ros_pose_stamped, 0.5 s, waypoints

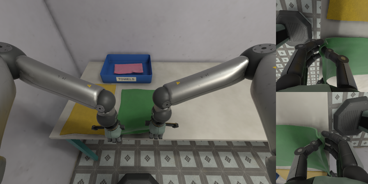R 387 -92 54, 9 -1 -100, -100 4 -9, 4, tips 0 -7 142, 23 7 145, 0 14 147, -23 8 145. L 370 114 54, 9 -1 -100, 99 -4 9, 2, tips 0 6 143, 23 -4 144, 0 -13 147, -23 -6 145. Base. Head 0 48. Camera 134 0 664, 67 0 -74, 0 -100 0
right_pose: {position: {x: 0.3871, y: -0.0921, z: 0.0543}, orientation: {x: -0.692, y: 0.720, z: -0.034, w: 0.031}}
right_gripper: {position: 0.0037}
right_thumb: {thumb_x: 0.0000, thumb_y: -0.0072, thumb_z: 0.1420}
right_index: {index_x: 0.0230, index_y: 0.0074, index_z: 0.1446}
right_middle: {middle_x: 0.0000, middle_y: 0.0142, middle_z: 0.1469}
right_ring: {ring_x: -0.0230, ring_y: 0.0079, ring_z: 0.1450}
left_pose: {position: {x: 0.3704, y: 0.1139, z: 0.0542}, orientation: {x: 0.721, y: 0.691, z: 0.032, w: 0.034}}
left_gripper: {position: 0.0019}
left_thumb: {thumb_x: 0.0000, thumb_y: 0.0065, thumb_z: 0.1429}
left_index: {index_x: 0.0230, index_y: -0.0044, index_z: 0.1445}
left_middle: {middle_x: 0.0000, middle_y: -0.0131, middle_z: 0.1471}
left_ring: {ring_x: -0.0230, ring_y: -0.0063, ring_z: 0.1445}
base: {forward: 0.0000, left: 0.0000, turn_left: 0.000}
head: {pan: -0.002, tilt: 0.837}

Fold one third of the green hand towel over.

right_pose: {position: {x: 0.3958, y: -0.0927, z: 0.0636}, orientation: {x: -0.693, y: 0.721, z: -0.021, w: 0.023}}
right_gripper: {position: 0.0000}
right_thumb: {thumb_x: 0.0000, thumb_y: -0.0014, thumb_z: 0.1395}
right_index: {index_x: 0.0230, index_y: 0.0058, index_z: 0.1440}
right_middle: {middle_x: 0.0000, middle_y: 0.0053, middle_z: 0.1439}
right_ring: {ring_x: -0.0230, ring_y: 0.0053, ring_z: 0.1440}
left_pose: {position: {x: 0.3813, y: 0.1132, z: 0.0669}, orientation: {x: 0.722, y: 0.691, z: 0.022, w: 0.024}}
left_gripper: {position: 0.0000}
left_thumb: {thumb_x: 0.0000, thumb_y: -0.0011, thumb_z: 0.1395}
left_index: {index_x: 0.0230, index_y: -0.0029, index_z: 0.1437}
left_middle: {middle_x: 0.0000, middle_y: -0.0039, middle_z: 0.1438}
left_ring: {ring_x: -0.0230, ring_y: -0.0050, ring_z: 0.1435}
base: {forward: 0.0001, left: 0.0000, turn_left: 0.000}
